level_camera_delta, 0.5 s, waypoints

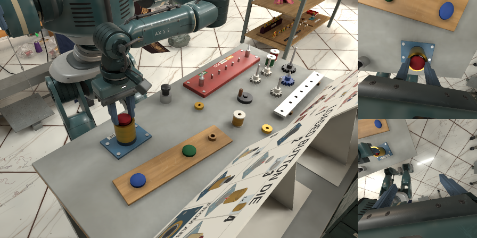R -379 224 461, 0 100 0, -78 0 -63, 110. L -129 470 509, 0 100 0, -78 0 -63, 37. Base. Camera 566, 2 68 73, 100 -3 0

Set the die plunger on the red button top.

R500500500 L501499502500500500513 B500500500
